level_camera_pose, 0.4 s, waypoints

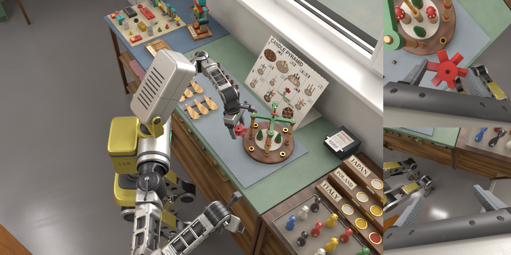R 70 1218 548, 17 94 30, 87 0 -49, 110. L 159 1335 1044, 22 97 -13, -48 0 -88, 80. Base. Camera 1508, -3 78 62, 100 4 0
R518804387517594530587500451110 L540834511522597487452500412080 B500500500

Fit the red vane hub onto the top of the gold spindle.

R518805387516594530587500451110 L557804509523597487452500412070
